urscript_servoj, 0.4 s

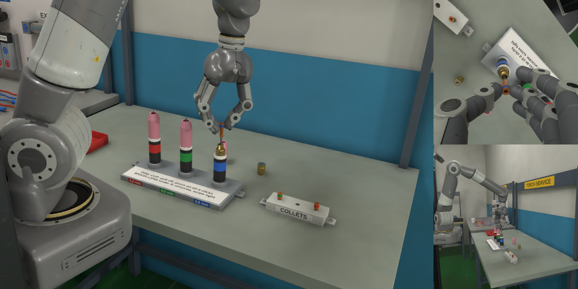R joints 48 19 56 112 -34 72 -149, 513 13 192, -5 5 -100, -80 60 7, 8, tips 0 -17 176, 30 23 178, 0 15 179, -30 23 178. Torso joints 716. Camera -243 -601 570, 70 58 -41, 65 -76 3
servoj([0.8398, 0.3354, 0.9793, 1.9472, -0.6009, 1.2537, -2.5962])
rq_move(241)
set_thumb([0.000, -0.017, 0.176])
set_index([0.030, 0.023, 0.178])
set_middle([0.000, 0.015, 0.179])
set_ring([-0.030, 0.023, 0.178])
set_torso([0.716])

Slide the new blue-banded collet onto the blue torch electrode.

servoj([0.8037, 0.3867, 0.9461, 1.9912, -0.6235, 1.1572, -2.5219])
rq_move(255)
set_thumb([0.000, -0.013, 0.175])
set_middle([0.000, 0.009, 0.177])
set_ring([-0.030, 0.023, 0.177])
